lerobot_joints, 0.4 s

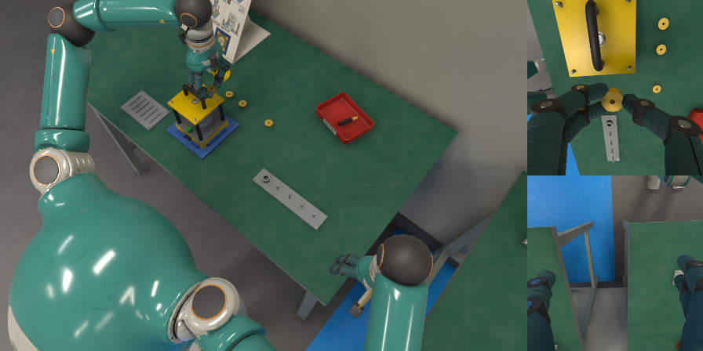R joints 115 127 -55 119 122 -108 -62, 322 -427 203, 1 1 -100, 0 100 1, 126, tips 0 -75 146, 12 74 147, -12 74 147. L joints 147 68 -83 97 -61 101 56, 486 149 219, 0 -1 -100, 99 -13 0, 14, tips 0 15 144, 12 -15 146, -12 -16 146. Torso joints 322. Base. Camera 97 -376 968, 33 31 -89, 65 -76 -2
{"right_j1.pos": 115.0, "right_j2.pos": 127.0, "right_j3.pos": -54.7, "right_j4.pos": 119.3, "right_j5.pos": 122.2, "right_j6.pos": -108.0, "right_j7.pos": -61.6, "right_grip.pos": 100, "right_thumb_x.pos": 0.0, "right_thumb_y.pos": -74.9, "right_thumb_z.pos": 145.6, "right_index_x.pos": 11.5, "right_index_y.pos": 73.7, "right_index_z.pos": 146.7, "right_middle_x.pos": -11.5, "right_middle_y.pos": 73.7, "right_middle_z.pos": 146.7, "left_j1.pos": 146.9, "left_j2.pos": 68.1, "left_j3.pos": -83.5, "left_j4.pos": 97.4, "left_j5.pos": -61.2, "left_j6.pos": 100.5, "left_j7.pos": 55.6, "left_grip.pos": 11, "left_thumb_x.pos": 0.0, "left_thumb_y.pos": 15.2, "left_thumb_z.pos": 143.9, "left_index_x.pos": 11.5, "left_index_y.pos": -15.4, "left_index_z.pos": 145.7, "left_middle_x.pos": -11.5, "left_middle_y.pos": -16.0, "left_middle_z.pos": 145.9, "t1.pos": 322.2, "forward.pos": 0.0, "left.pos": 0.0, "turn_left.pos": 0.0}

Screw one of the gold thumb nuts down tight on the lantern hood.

{"right_j1.pos": 115.0, "right_j2.pos": 126.9, "right_j3.pos": -54.7, "right_j4.pos": 119.3, "right_j5.pos": 122.2, "right_j6.pos": -108.0, "right_j7.pos": -61.5, "right_grip.pos": 100, "right_thumb_x.pos": 0.0, "right_thumb_y.pos": -74.9, "right_thumb_z.pos": 145.6, "right_index_x.pos": 11.5, "right_index_y.pos": 73.6, "right_index_z.pos": 146.8, "right_middle_x.pos": -11.5, "right_middle_y.pos": 73.6, "right_middle_z.pos": 146.8, "left_j1.pos": 147.7, "left_j2.pos": 75.6, "left_j3.pos": -80.5, "left_j4.pos": 111.0, "left_j5.pos": -56.9, "left_j6.pos": 100.1, "left_j7.pos": 61.6, "left_grip.pos": 0, "left_thumb_x.pos": 0.0, "left_thumb_y.pos": 4.6, "left_thumb_z.pos": 139.5, "left_index_x.pos": 11.5, "left_index_y.pos": -7.0, "left_index_z.pos": 143.1, "left_middle_x.pos": -11.5, "left_middle_y.pos": -6.7, "left_middle_z.pos": 142.3, "t1.pos": 322.1, "forward.pos": 0.0, "left.pos": 0.0, "turn_left.pos": 0.0}
